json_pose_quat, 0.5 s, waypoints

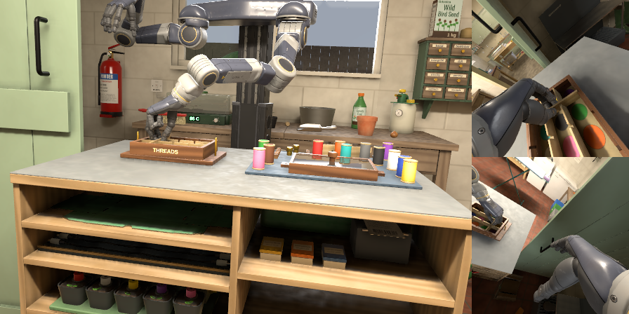R 404 -311 1280, 0 0 -100, 100 0 0, 96, tips 15 -12 123, 21 106 124, 4 106 125, -13 107 122, -28 104 102. L 609 -24 949, -2 -8 -100, -15 99 -7, 0, tips 14 -41 124, 26 -54 125, 6 -54 125, -10 -43 56, -22 -41 51. Base. Camera 1567 587 1115, -92 -36 -18, -37 93 5
{"right": {"position": [0.404, -0.311, 1.280], "rotation": [0.001, -0.707, -0.707, 0.000], "gripper": 0.096, "thumb": [0.015, -0.012, 0.123], "index": [0.021, 0.106, 0.124], "middle": [0.004, 0.106, 0.125], "ring": [-0.013, 0.107, 0.122], "little": [-0.028, 0.104, 0.102]}, "left": {"position": [0.609, -0.024, 0.949], "rotation": [0.013, 0.075, -0.996, 0.038], "gripper": 0.000, "thumb": [0.014, -0.041, 0.124], "index": [0.026, -0.054, 0.125], "middle": [0.006, -0.054, 0.125], "ring": [-0.010, -0.043, 0.056], "little": [-0.022, -0.041, 0.051]}, "base": [0.000, 0.000, 0.000]}

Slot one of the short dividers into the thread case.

{"right": {"position": [0.405, -0.311, 1.280], "rotation": [0.000, -0.707, -0.707, 0.000]}, "left": {"position": [0.610, -0.024, 0.944], "rotation": [0.005, 0.076, -0.997, 0.031], "thumb": [0.016, -0.059, 0.117], "index": [0.022, -0.045, 0.122], "middle": [0.006, -0.044, 0.120]}}
